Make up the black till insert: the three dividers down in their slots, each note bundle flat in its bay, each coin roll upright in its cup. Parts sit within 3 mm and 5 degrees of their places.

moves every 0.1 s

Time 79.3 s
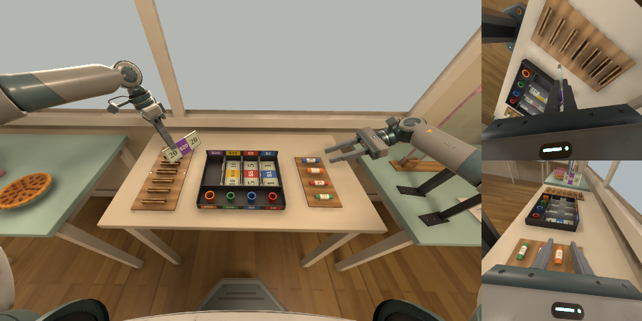C547 R584619367413550501501500600044e649577282 L430610369527596489432527568007e359540309 E500547

L542501482493476493500
L542501482493476493500
L542501482493475493500e502500502
L542502483493475493500
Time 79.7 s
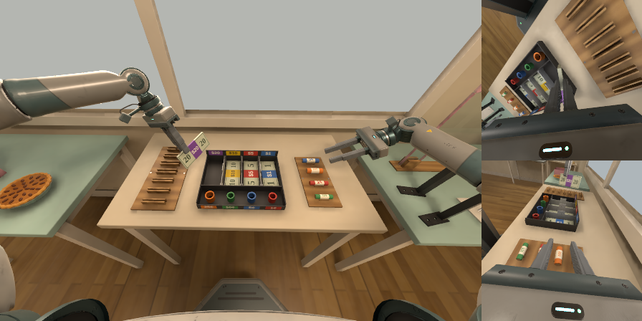C547 R584619367413550501501500600044e649577282 L444610364537593490419537545007e359541310 E500547

L542505483493475493500
L542508485494476493500
L541512486494476493500
L536516488494479493500
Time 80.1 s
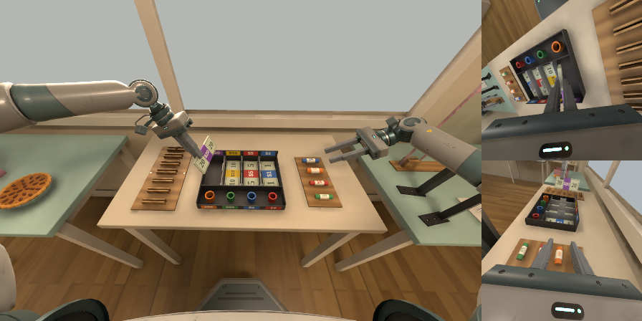C547 R584619367413550501501500600044e649577282 L458613359545589495413545519007e360541311 E500547

L529518489495482494500
L518517493
L509514496499494498500e505505505
L503509498
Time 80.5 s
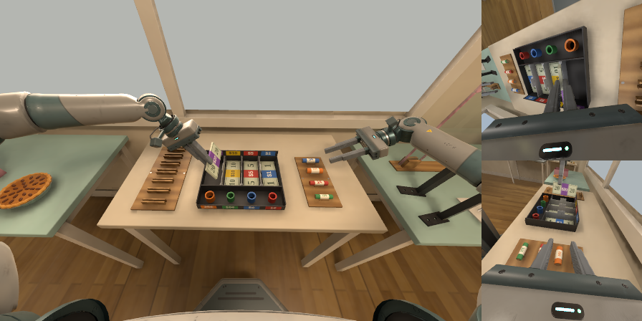C547 R584619367413550501501500600044e649577282 L465619357550587499413550503007e361544312 E500547

hold
hold
hold
L499503499
L499507499
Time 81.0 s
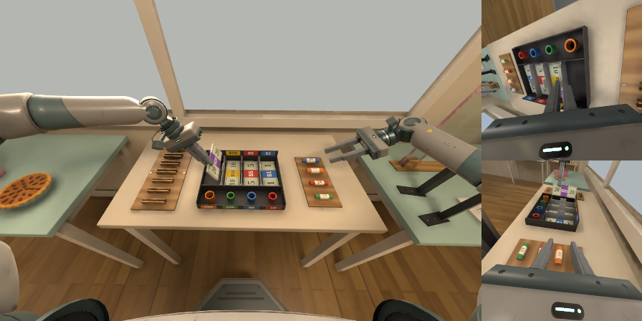C547 R584619367413550501501500600044e649577282 L466620357550587499413550502007e361544312 E500547

L500515499
L500522500
L500527499
L500528499
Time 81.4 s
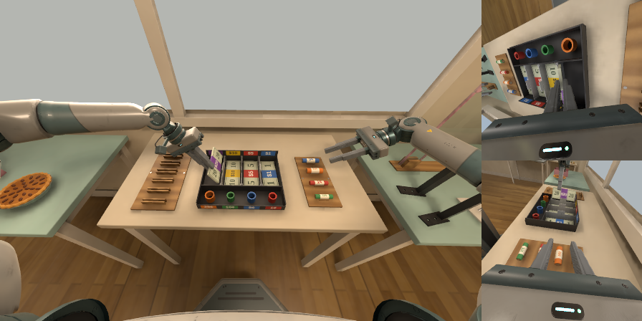C547 R584619367413550501501500600044e649577282 L466626357550587499413550502007e362547313 E500547

L501524499
L501519499
L501512499
L501507499
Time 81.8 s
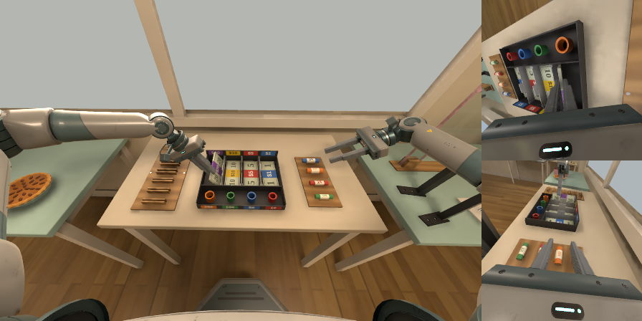C547 R584619367413550501501500600044e649577282 L466634357550587499413550502007e363551314 E500547

hold
L500501499
hold
hold
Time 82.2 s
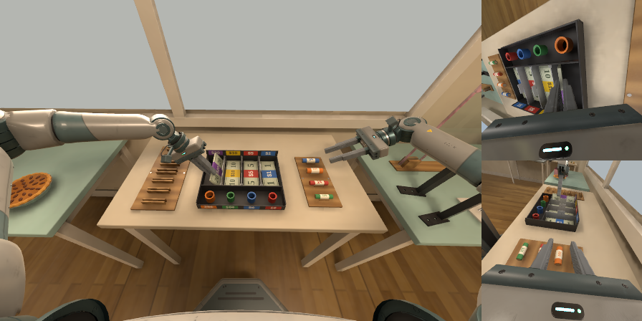C547 R584619367413550501501500600044e649577282 L467634357550587499413550502007e363552315 E500547

R499505499 L500499499500500500537
R499512499 L499500499e504497503
R499524499 L499501499501500503500e506494505
R499533498 L498503499501500507500e512489510
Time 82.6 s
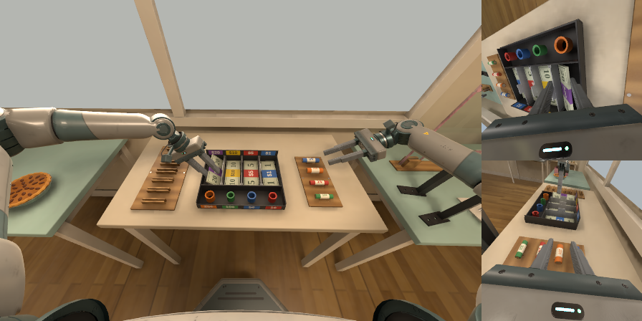C547 R584623367413550501501500600044e649578282 L467635357549587499413549502044e364550315 E500547

R499540498 L498505499501500513500
R500542498500501499500 L497507499500500517500
R500540498 L497509499500500520500
R500534498 L496509500501500521500
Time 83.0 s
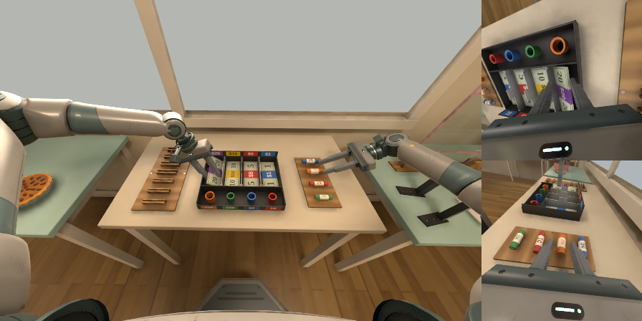C547 R584638367413550502502500600044e646584283 L466639357532595499405532503044e371546321 E500547

R500523499 L495508500501500522500
R499515499 L495508500501500521500
L496507499501500519500
R499502499500500500460 L497505499501500515500e533489516
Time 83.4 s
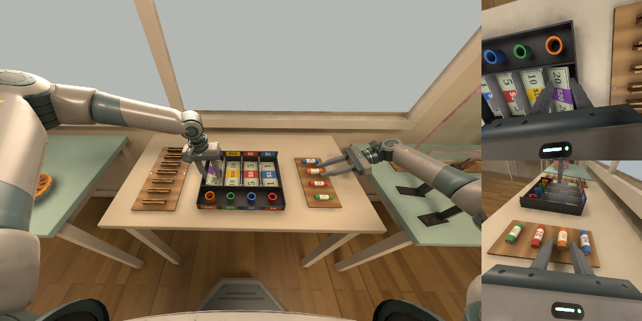C547 R584643367413550502502500600044e645587283 L464641357510600500400510503044e383541328 E500547

R499500499500500500460 L498500499e524490510
R499498499500500500464 L498492499500500504500
R498492499 L498479499
R496484498501499498500 L496468499
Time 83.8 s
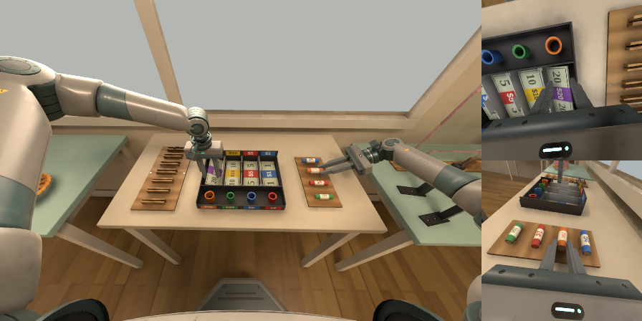C547 R584642367414550502502500600024e645587283 L464637357504600500400504503044e388536330 E500547

R490470497502498494500 L488459498500500500500
R483459495503497490500 L476455498500500501500
R473455492504496486500 L461458498e468478476
R463457489505494483500 L449464498e461483471
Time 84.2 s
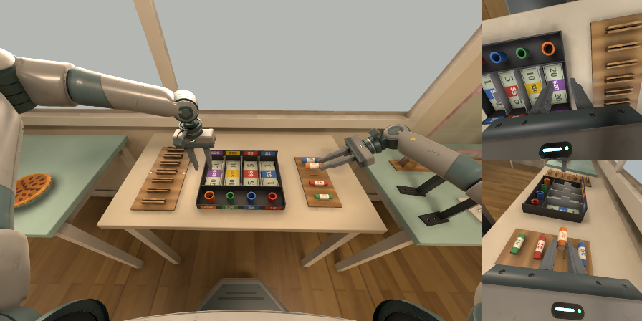C547 R578631366420560501498497600024e647580282 L456624357503600500400503503044e382529325 E500547

R453468486506493481500 L441471498500500501500e458488468
R446477485507493480500 L437476497e458493466
R441486483507493479500 L435478498500500502500
R440488483507493479500 L435479498
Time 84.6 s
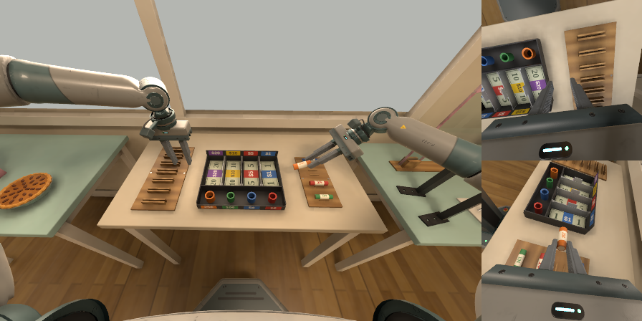C547 R561624361437577500489491599024e647573286 L436616357502600500400502503044e368525313 E500547

R439490482506493479500e477486541 L436479498500500502500
R438490482506493479500 L439480498
R437490482506494480500 L449483498
R437491482506494480500 L461487498
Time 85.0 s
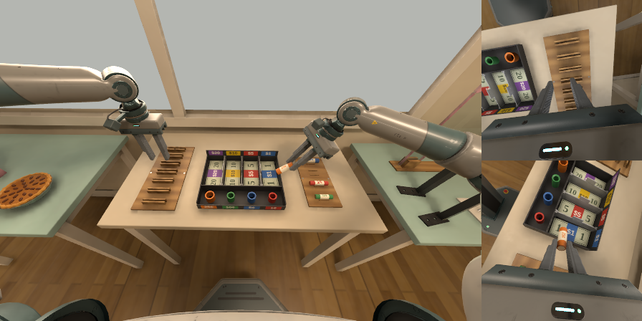C547 R542621356457590502479488597024e639568300 L418610356501600500400501503044e356526301 E500547

R437491482506494480500 L477493498
R438492481506493479500 L489496499500499501500
R438492481507493479500
R437492481507493479500e412473561
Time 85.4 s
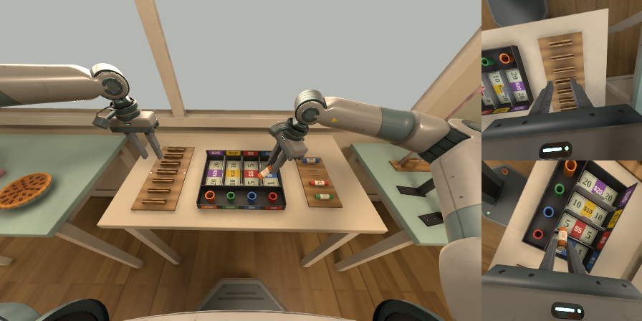C547 R521619350480598506469488594024e620563320 L414609356501600500400501502044e353527298 E500547

R437492481507493479500e404472556 Le504495503
R437492481506493479500
R437492481506494479500
R437493480507494479500
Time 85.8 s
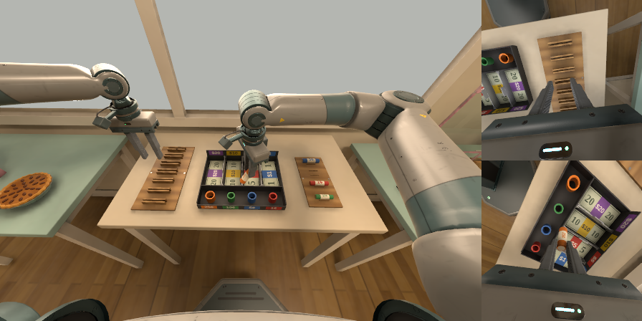C547 R501617344503599512460491591024e588554337 L414609356500600500400500502044e353525298 E500547

R437493480507493479500e382461518
R437494479507493479500e381452506
R438495480507493479500e380448493
R440498480507493479500e379452480
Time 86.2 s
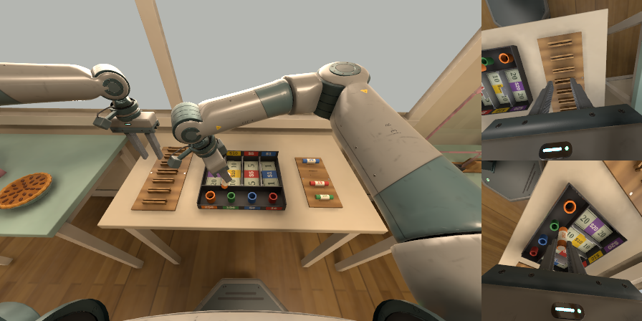C547 R481616338526594520451495587024e550541341 L414609356500600500400500502044e354525298 E500547

R446503482506494481500e393470475
R454508485505495485500e409489474
R469511490504497490500
R483510494502498495500
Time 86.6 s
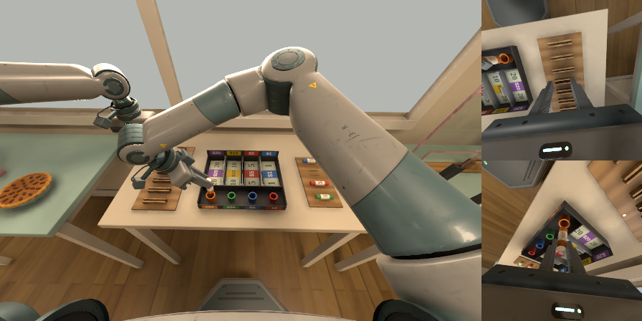C547 R467619334541587526446500584024e520534334 L415609356500600500400500502044e355525298 E500547

R494506497
R499503498
hold
hold
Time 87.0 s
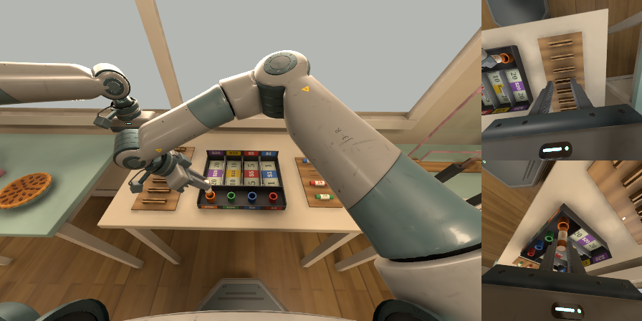C547 R465621334541587527446500584024e516535333 L414609356500600500400500502044e354525298 E500547

R500498499500500499500
hold
hold
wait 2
R501499498 L502498499
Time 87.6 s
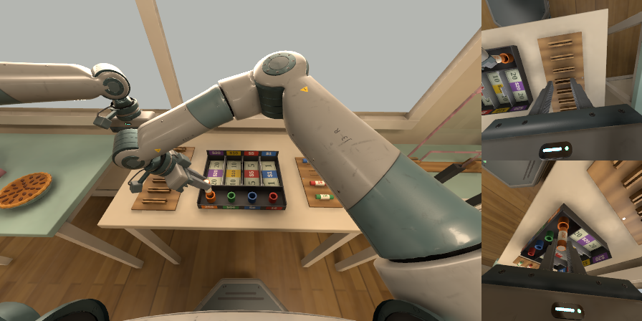C547 R465620334542587527446500584024e516535333 L414609356500600500400500502044e354525298 E500547

R503499498 L503498499
hold
hold
hold
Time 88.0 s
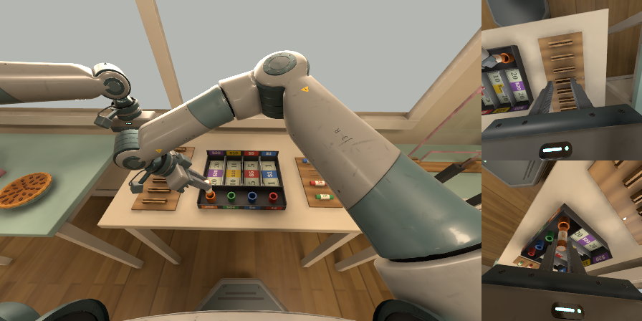C547 R466621334542587527446500584024e516535333 L415609356500600500400500502044e354525298 E500547

hold
R501500499500499500500
R501503500500498500500
R502507500
R502511500499498500500
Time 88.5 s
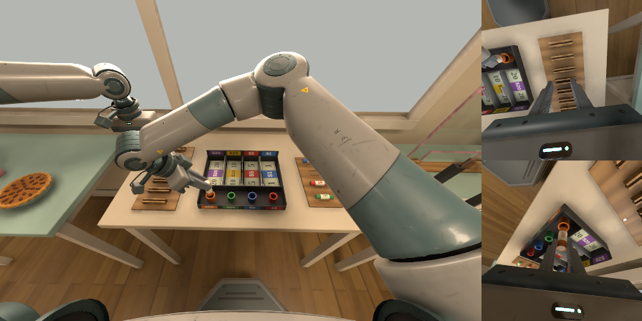C547 R466622334542587527445501583024e516536333 L415609356500600500400500502044e354525298 E500547

R501515499
R501517499
R501520499
R501520499
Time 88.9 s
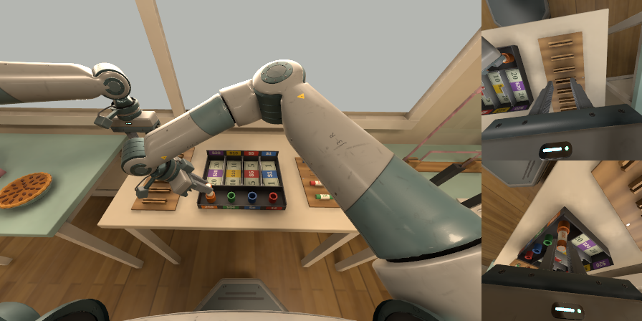C547 R466627334542587527444501583024e516539333 L415609356500600500400500502044e354525298 E500547

R501516499
R500511499
hold
hold
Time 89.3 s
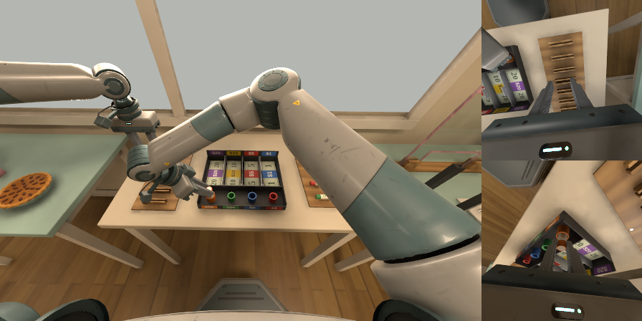C547 R466632334541587527444501583024e515542333 L415609356500600500400500502044e354525298 E500547

R501499498
hold
hold
R501500499500500500517
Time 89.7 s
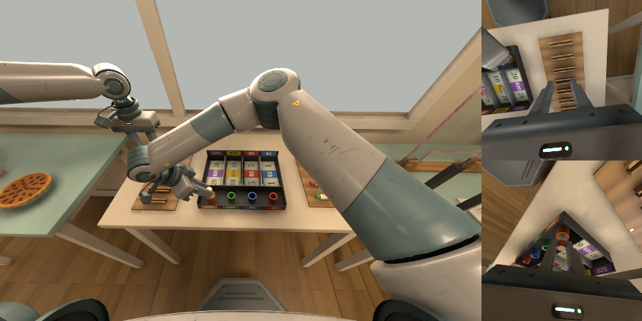C547 R466632334541587527444501583024e515542333 L415609356500600500400500502044e354525298 E500547

hold
hold
R501499499
R501495499
R500488498
